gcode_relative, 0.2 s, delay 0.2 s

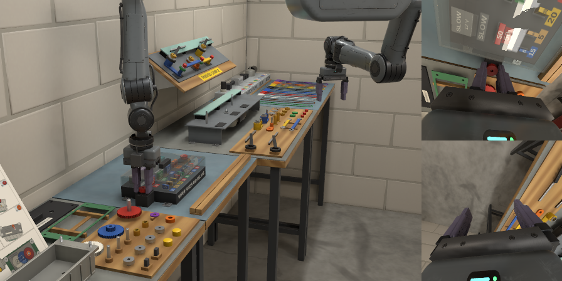R 503 -218 175, 0 0 -100, 0 100 0, 94. L -10 586 54, 0 1 -100, -44 -90 -1, 24. Base. Camera -1393 677 610, 94 -20 -29, -21 -98 0

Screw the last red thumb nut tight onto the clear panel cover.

T2 G91 G1 X0.0 Y0.0 Z0.0 A0.0 B0.0 C0.0 S39.4
